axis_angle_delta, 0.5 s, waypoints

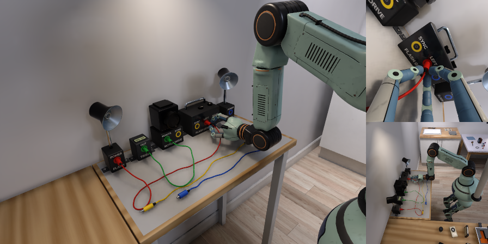R 570 -89 51, 98 1 -18, 10 -86 49, 12, tips 0 -17 146, 11 7 146, -11 6 146. Base. Camera -33 488 494, 73 -51 -46, -60 -80 -6

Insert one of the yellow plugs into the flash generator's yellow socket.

position: -5.6 -0.6 4.0; rotation: 0.12 0.48 -0.87 33.1; gripper: 2.3; thumb: 0.0 -0.2 0.0; index: 0.6 0.3 0.1; middle: -0.6 0.4 0.1
base: 0.0 0.0 0.0
